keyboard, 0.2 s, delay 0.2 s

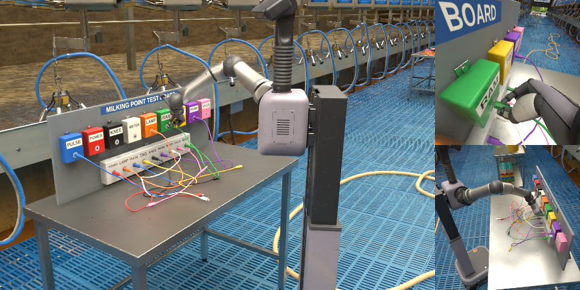R -225 524 1996, -57 77 29, 65 20 73, 1, tips 10 30 104, 13 50 106, 5 38 52, -8 37 46. Base. Camera 1530, 0 30 95, 100 0 0

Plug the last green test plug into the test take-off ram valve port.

> a2 w1 x1
